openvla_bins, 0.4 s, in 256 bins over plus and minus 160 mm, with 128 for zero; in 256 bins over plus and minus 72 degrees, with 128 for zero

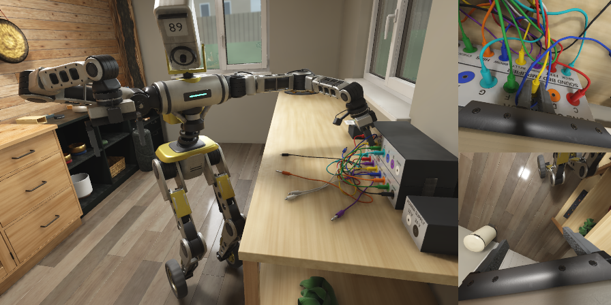R -303 -18 733, 6 92 38, 85 -25 47, 110. L 539 -40 1001, 47 85 25, 21 -38 90, 13. Base. Camera 507, -6 -92 -38

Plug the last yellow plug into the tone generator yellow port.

128 128 128 128 128 128 255 128 128 128 128 128 128 56 128 128 128
